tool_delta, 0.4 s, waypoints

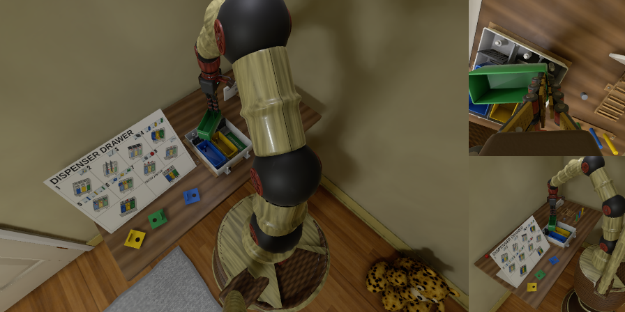R -85 704 637, 0 100 1, 34 -1 94, 2. Base. Camera 857, 0 87 49, 100 0 0

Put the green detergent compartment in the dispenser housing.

R464487499500501419498 B500500500
